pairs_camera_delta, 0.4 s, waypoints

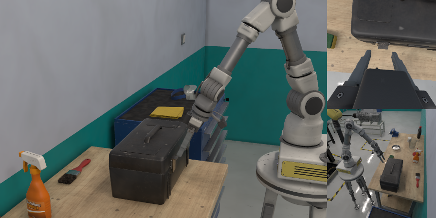R 66 141 1417, -39 84 38, 28 -28 92, 50. Camera 742, 0 -95 -30

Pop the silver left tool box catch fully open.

position x=-17 y=+20 z=+15 rotation rx=+0.5 ry=+0.1 rz=+0.2
